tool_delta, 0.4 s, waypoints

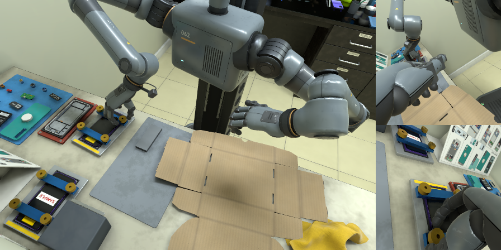R -199 644 552, 0 100 1, -92 1 -39, 29, tips 17 24 124, 26 70 124, 6 69 125, -13 40 67. L 211 513 412, 2 97 23, 88 9 -47, 0, tips 67 -95 79, 27 -81 105, 6 -85 111, -16 -79 106. Camera 1516, 4 77 64, 100 -5 0

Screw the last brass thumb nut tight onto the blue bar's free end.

R498499500500500405491t500504500i500496500m500496500r500500500 L500500500500500500500t499500500i500500500m500500500r500500499
